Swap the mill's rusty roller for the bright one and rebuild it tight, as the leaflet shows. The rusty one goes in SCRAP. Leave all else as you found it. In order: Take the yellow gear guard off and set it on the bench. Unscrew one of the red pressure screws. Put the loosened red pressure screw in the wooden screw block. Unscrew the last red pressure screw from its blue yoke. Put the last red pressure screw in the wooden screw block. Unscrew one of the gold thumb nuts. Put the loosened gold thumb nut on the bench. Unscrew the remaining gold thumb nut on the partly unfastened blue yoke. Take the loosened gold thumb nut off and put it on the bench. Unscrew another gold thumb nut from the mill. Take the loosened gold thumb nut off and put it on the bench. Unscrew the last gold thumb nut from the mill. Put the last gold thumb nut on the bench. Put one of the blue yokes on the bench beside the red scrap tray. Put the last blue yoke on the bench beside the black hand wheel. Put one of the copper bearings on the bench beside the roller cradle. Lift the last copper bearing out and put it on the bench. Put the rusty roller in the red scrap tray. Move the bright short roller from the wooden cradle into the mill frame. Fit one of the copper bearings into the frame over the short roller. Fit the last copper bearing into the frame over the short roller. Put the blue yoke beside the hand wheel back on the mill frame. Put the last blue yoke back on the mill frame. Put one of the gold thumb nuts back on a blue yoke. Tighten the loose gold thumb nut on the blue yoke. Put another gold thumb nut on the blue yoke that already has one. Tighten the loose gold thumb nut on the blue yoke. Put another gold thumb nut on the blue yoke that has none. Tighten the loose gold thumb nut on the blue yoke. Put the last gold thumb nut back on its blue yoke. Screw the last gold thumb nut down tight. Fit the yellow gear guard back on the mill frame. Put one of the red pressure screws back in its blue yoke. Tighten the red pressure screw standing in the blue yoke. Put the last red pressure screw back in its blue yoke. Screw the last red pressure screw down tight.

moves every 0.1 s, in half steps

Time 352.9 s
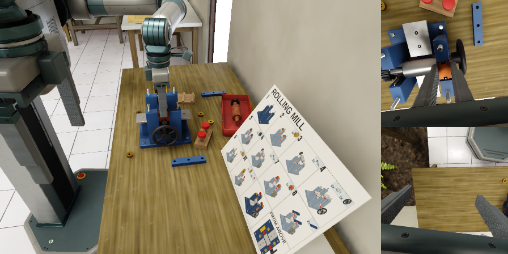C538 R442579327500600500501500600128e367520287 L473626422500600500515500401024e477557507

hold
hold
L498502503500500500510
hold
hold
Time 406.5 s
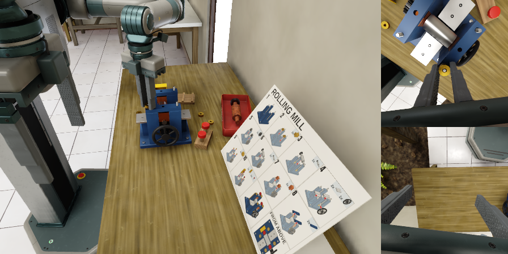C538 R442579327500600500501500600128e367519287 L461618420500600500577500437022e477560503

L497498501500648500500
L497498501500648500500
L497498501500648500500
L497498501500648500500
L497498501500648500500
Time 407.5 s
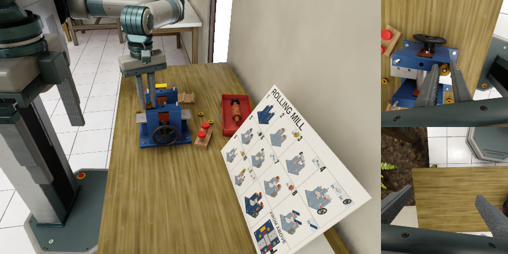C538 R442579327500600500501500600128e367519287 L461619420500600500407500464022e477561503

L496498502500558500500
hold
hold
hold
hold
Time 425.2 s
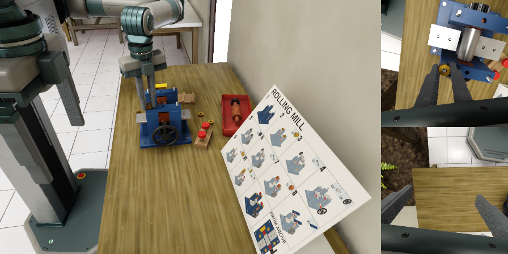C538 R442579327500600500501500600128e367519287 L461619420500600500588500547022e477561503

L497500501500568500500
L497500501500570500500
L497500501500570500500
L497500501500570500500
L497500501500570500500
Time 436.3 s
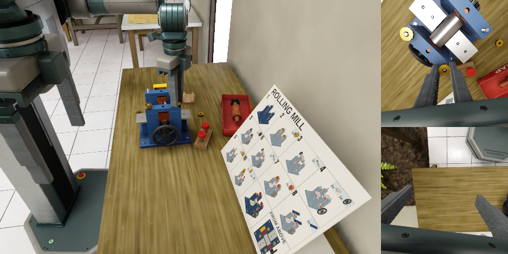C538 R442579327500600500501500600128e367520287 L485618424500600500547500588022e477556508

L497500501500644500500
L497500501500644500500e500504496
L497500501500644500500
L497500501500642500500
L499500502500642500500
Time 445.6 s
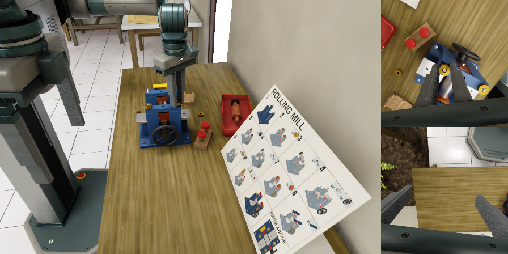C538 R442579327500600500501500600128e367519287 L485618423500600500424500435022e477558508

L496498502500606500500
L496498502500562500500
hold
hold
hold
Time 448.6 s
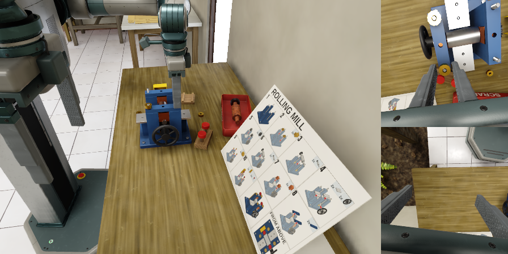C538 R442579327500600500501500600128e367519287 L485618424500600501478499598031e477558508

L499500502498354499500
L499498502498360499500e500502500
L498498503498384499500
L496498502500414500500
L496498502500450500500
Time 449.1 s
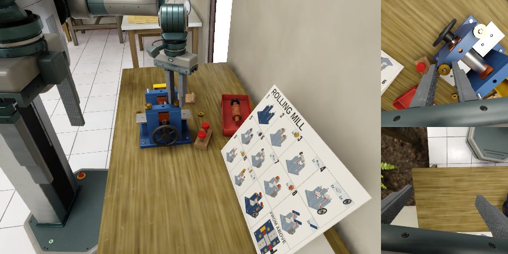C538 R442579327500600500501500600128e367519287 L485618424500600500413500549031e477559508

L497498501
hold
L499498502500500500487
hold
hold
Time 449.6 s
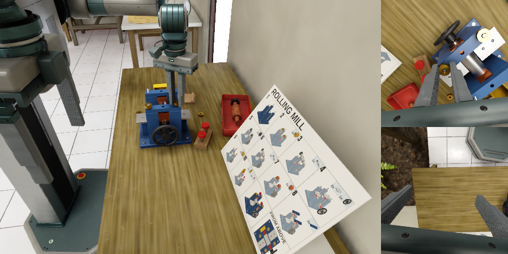C538 R442579327500600500501500600128e367519287 L485618424500600500410500544022e477559508

hold
L499498502500508500500
L499498502500546500494
L499498502500590500500
L499498502500626500500e500498496
L499498502500642500500
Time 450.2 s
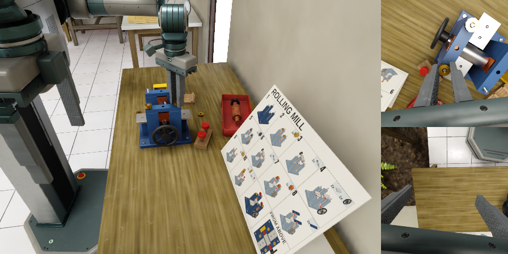C538 R442579327500600500501500600128e367519287 L485618424500600500427500568022e477559508

L499498502500646500500
L499498502500648500500
L499498502500648500500e500496500
L499498502500648500500
L499498502500648500500
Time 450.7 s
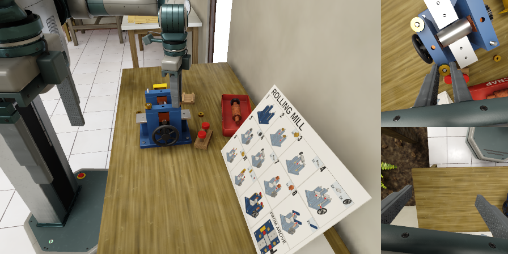C538 R442579327500600500501500600128e367519287 L485618424500600500521500598022e477558508

L499498502500648500500
L499498502500648500500
L499498502500648500500e500498500
L499498502500648500500
L497498501500648500500
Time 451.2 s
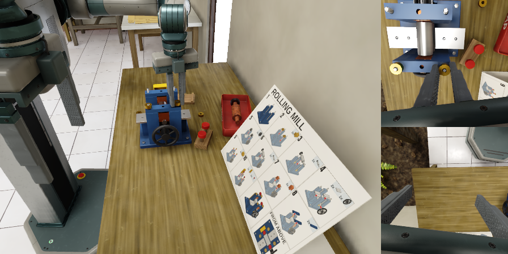C538 R442579327500600500501500600128e367519287 L485618424500600500598500521022e477558508

L497498501500648500500
L497498501500648500500
L497498501500648500500e500498500
L497498501500648500500
L497498501500648500500
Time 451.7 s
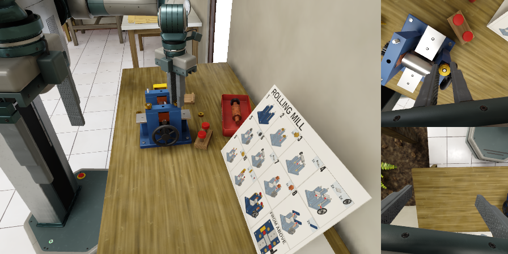C538 R442579327500600500501500600128e367519287 L485618424500600500568500426022e477558508

L497498501500648500500
L497498501500648500500
L497498501500648500500e500498496
L497498501500648500500
L497498501500650500500
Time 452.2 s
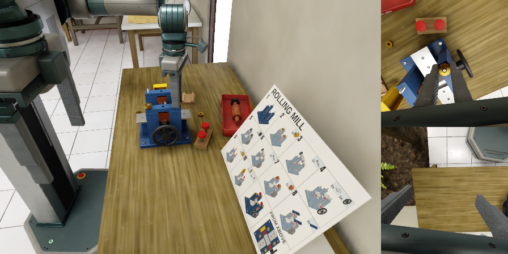C538 R442579327500600500501500600128e367519287 L485618424500600500471500404022e477558508

L497498501500650500500
L497498501500642500500
L497498501500602500500
L497498501500556500500
hold
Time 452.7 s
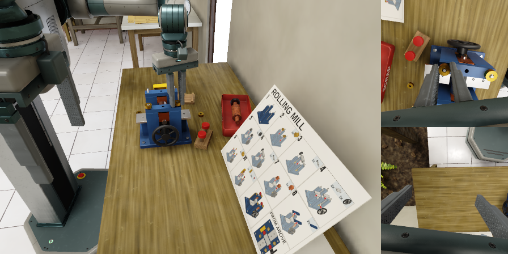C538 R442579327500600500501500600128e367519287 L485618424500600500409500459022e477559508

hold
hold
hold
L499498502500454500510e501492498
L499498502500408500509
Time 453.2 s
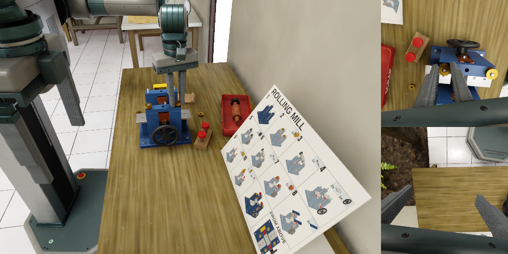C538 R442579327500600500501500600128e367519287 L485618423500600500409500458032e477558508

L498498503500370500500
L498498503500358500500
L498498503500356500500
L498498503500354500500
L496498502500354500500e500498496
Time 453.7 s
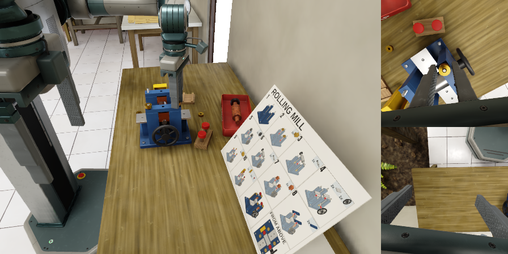C538 R442579327500600500501500600128e367519287 L485618424500600500482500402031e477558508

L497498501500354500500
L499498502500354500500
L499498502500354500500
L498498503500354500500
L498498503500354500500e500500496
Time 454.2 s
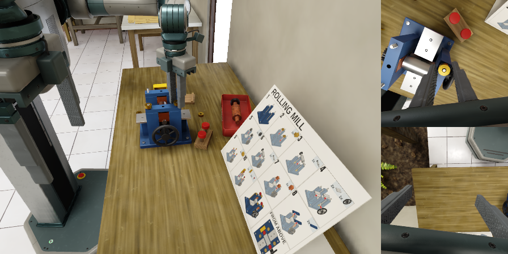C538 R442579327500600500501500600128e367519287 L485618423500600500568500427031e477559508

L496498502500354500500
L497498501500354500500
L497498501500356500500e500498496
L499498502500356500500
L498498503500354500500
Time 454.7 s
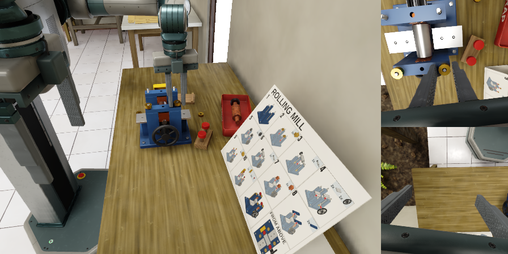C538 R442579327500600500501500600128e367519287 L485618423500600500598500521031e477558508

L498498503500354500500
L496498502500354500500
L497498501500354500500e500498496
L497498501500354500500
L499498502500354500500
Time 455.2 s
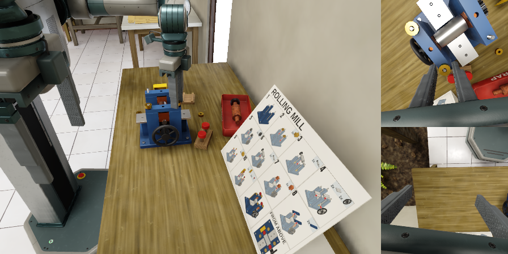C538 R442579327500600500501500600128e367519287 L485618423500600500523500597031e477558508

L499498502500354500500
L498498503500354500500
L498498503500354500500e500500496
L496498502500360500500
L497498501498384499500
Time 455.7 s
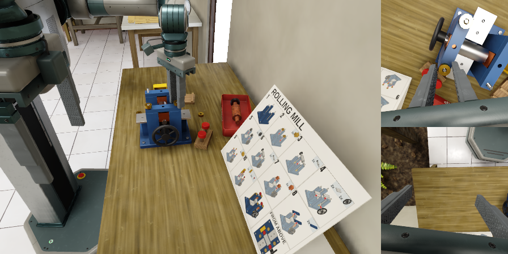C538 R442579327500600500501500600128e367519287 L485618424500600501429499570031e477559508

L497498501498416499500
L499498502498452499500
L498498503500476500500
hold
L497498501500498500487
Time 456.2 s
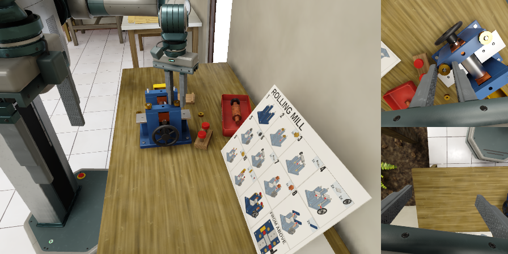C538 R442579327500600500501500600128e367519287 L485618424500600500407500537031e477559508

L497498501
hold
hold
L497498501500508500494
L497498501500546500500
L497498501500592500500
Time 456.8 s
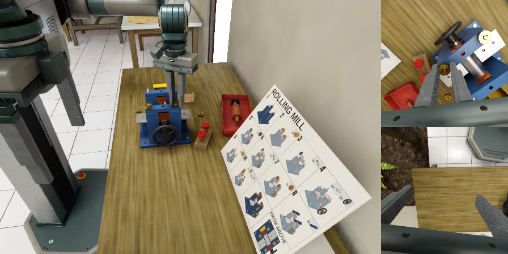C538 R442579327500600500501500600128e367519287 L485618424500600500408500540022e477559508

L497500501500628500500e500494496
L497500501500642500500
L497500501500646500500
L497498501500648500500
L499498502500648500500
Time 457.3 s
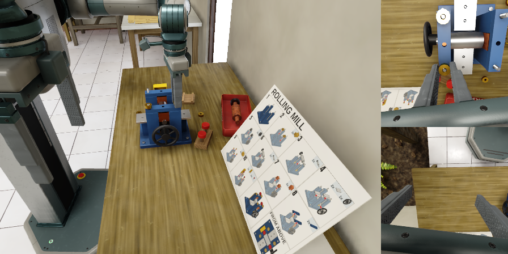C538 R442579327500600500501500600128e367519287 L485618424500600500473500596022e477558508

L499498502500648500500
L499498502500648500500
L497500501500648500500e500496496
L497500501500648500500
L497500501500648500500
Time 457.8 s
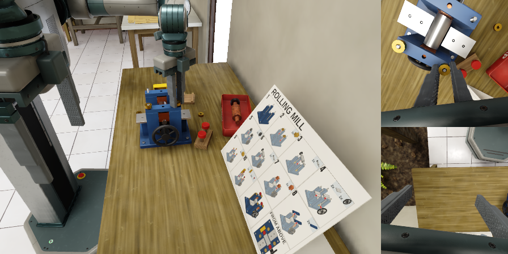C538 R442579327500600500501500600128e367519287 L485618424500600500569500572022e477558508

L497498501500648500500
L499498502500648500500
L499498502500648500500
L499498502500648500500e500498500
L499498502500648500500
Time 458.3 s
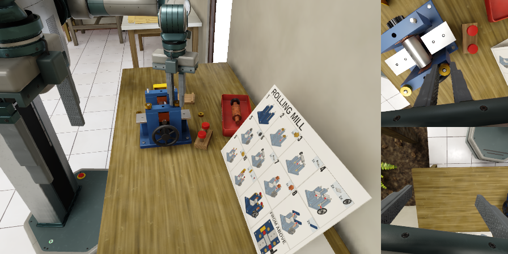C538 R442579327500600500501500600128e367519287 L485619424500600500597500476022e477559508

L499498502500648500500
L499500502500648500500
L499500502500648500500
L499500502500648500500e500498496
L499500502500648500500
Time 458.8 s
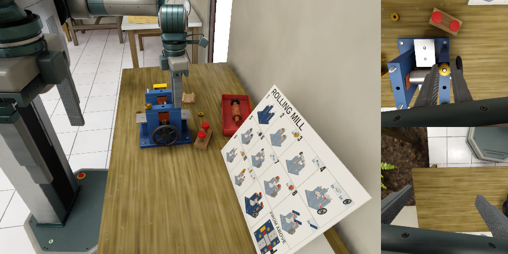C538 R442579327500600500501500600128e367519287 L485619424500600500518500402022e477559508

L497498501500648500500
L497498501500648500500
L497498501500648500500
L497498501500642500500e500498496
L497498501500602500500
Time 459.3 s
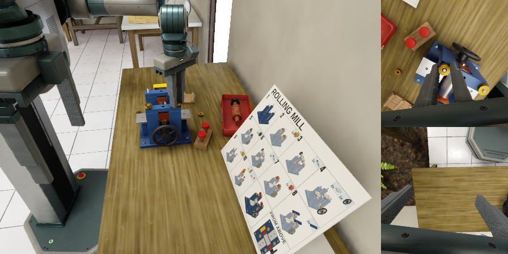C538 R442579327500600500501500600128e367519287 L485619424500600500424500434022e477558508

L499498502500558500500
hold
hold
hold
hold
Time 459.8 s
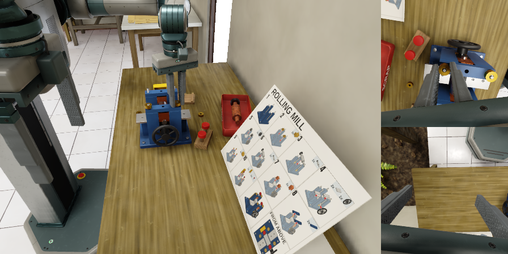C538 R442579327500600500501500600128e367519287 L485619424500600500410500456022e477558508

L497498501500454500510
L497498501500408500509
L497498501500370500500
L498500503498358499500e500502500
L498498503498356499500
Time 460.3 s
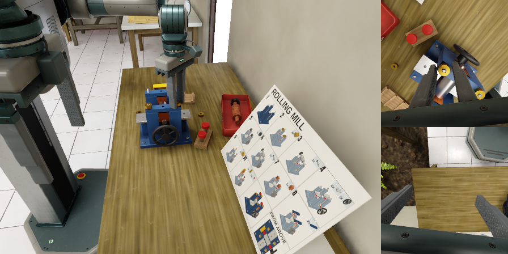C538 R442579327500600500501500600128e367519287 L485619423500600500450500413031e477559508

L498498503500354500500
L498498503500354500500e500500496
L497500501500354500500
L497498501500354500500
L497498501500354500500e500498496
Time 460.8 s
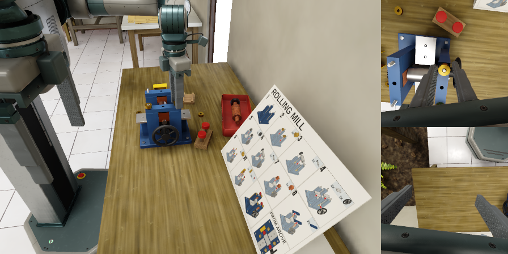C538 R442579327500600500501500600128e367519287 L485619423500600500549500413031e477559508

L498498503500354500500
L498498503500354500500
L498498503500354500500
L499498502500354500500
L499498502500356500500e500498496
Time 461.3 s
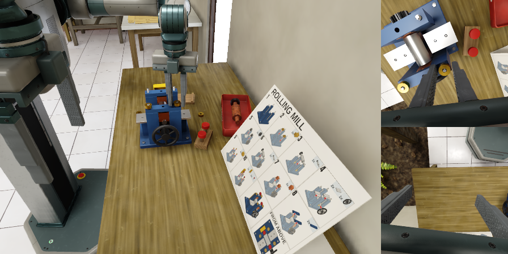C538 R442579327500600500501500600128e367519287 L485619424500600500600500497031e477559508

L497498501500356500500
L497498501500354500500
L496498502500354500500
L498498503500354500500
L498498503500354500500e500500496
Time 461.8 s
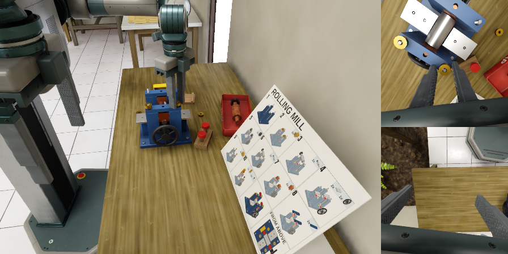C538 R442579327500600500501500600128e367519287 L485619423500600500555500584031e477559508

L499498502500354500500
L497498501500354500500
L497498501500354500500
L496498502500354500500e500500496
L498498503500354500500
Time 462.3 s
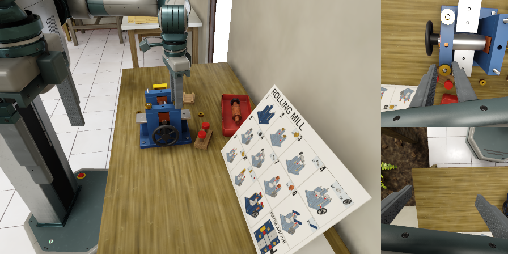C538 R442579327500600500501500600128e367519287 L485619423500600500456499590031e477559508

L498498503498360499500
L499498502498384499500
L499498502500416500500
L497498501500452500500
L497498501500476500500
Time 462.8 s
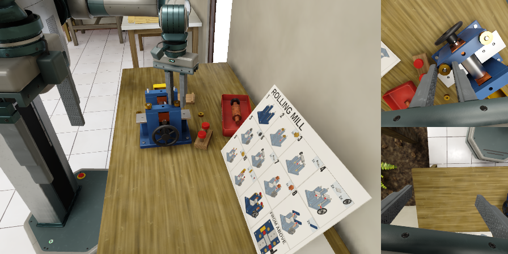C538 R442579327500600500501500600128e367519287 L485619424500600500406500535031e477559508

hold
L498498503500498500487
hold
hold
hold
L498498503500508500494
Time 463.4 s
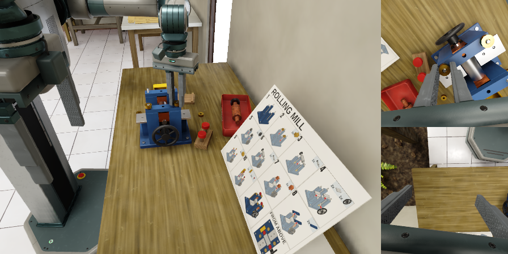C538 R442579327500600500501500600128e367519287 L485619423500600500405500532022e477559508

L498498503500546500500
L498498503500588500500e500494496
L498498503500622500500
L499498502500638500500
L499498502500642500500
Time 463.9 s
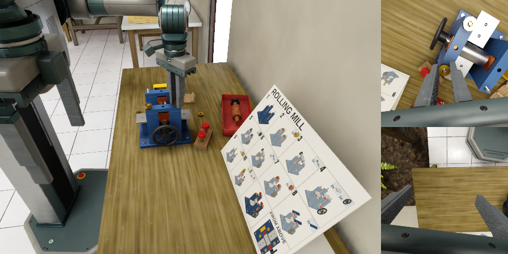C538 R442579327500600500501500600128e367519287 L485619423500600500438500578022e477559508

L499498502500644500500
L499498502500644500500e500496496
L499498502500644500500
L499498502500642500500
L499498502498642499500
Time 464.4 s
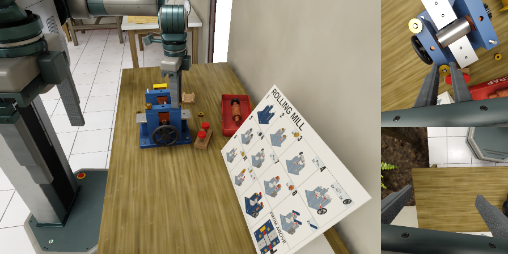C538 R442579327500600500501500600128e367519287 L485619424500600501533499594022e477559508

L499498502498644499500
L499498502500644500500e500496500
L499498502500644500500
L499498502500644500500
L497498501500644500500
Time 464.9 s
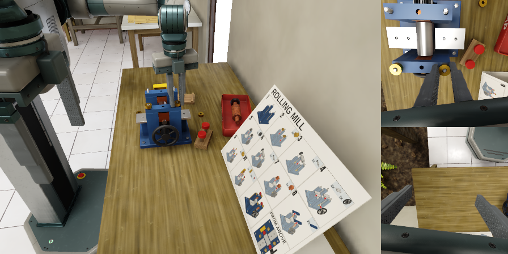C538 R442579327500600500501500600128e367519287 L485619424500600500598500522022e477558508

L497498501500644500500
L497498501500642500500e500498496
L497498501500642500500
L497498501500644500500
L497498501500644500500
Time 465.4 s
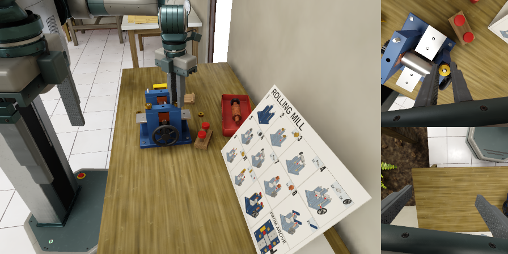C538 R442579327500600500501500600128e367519287 L485619424500600500570500429022e477558508

L497498501500644500500
L497498501500644500500e500498496
L497498501500644500500
L497498501500644500500
L497498501500642500500
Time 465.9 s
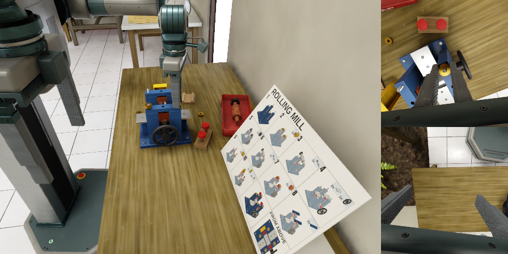C538 R442579327500600500501500600128e367520287 L485619424500600500477500403022e477558508

L496498502500636500500
L496498502500598500500
L496498502500556500500
hold
hold
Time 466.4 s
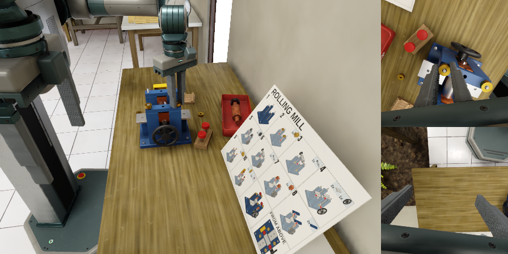C538 R442579327500600500501500600128e367519287 L485619423500600500424500435022e477559508

hold
hold
L496498502500460500510e500494496
L496498502500420500509
L496498502500388500500
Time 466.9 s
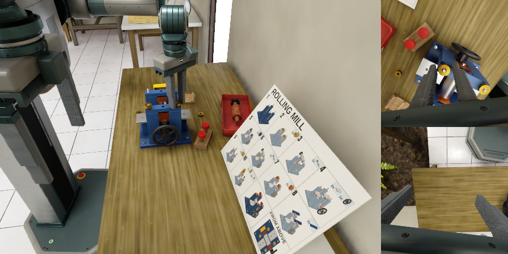C538 R442579327500600500501500600128e367519287 L485619423500600500429500429031e477558508

L499498502500376500500
L499500502500374500500
L499500502500374500500e500498496
L499498502500374500500
L498498503500378500500
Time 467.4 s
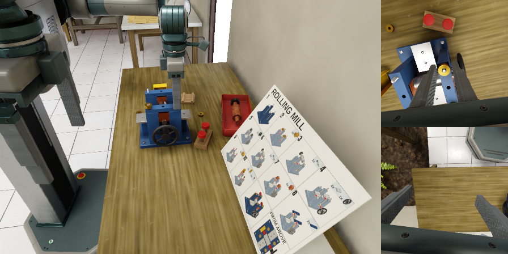C538 R442579327500600500501500600128e367519287 L485619423500600500517500401031e477558508

L498498503500398500500
L498498503500422500500
L499498502500454500500
hold
hold
